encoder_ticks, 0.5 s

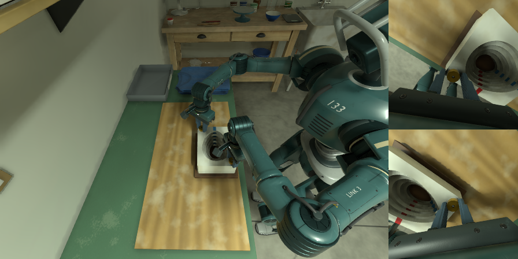R joints 82 22 -79 81 -99 97 9, 517 -87 112, 0 0 -100, 75 -66 0, 26. L joints 98 32 -100 112 -85 82 100, 396 87 112, -1 -1 -100, 35 -93 1, 37. Torso joints 430. Base. Camera 516 463 749, 4 -64 -76, -100 -2 -4
2980,2303,1151,2975,926,3151,2153,26,3158,2415,916,3321,1077,2982,3180,37,430,0,0,2048

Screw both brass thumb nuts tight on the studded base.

2980,2303,1151,2975,926,3150,2152,21,3177,2411,895,3326,1079,2967,3805,37,430,0,0,2048
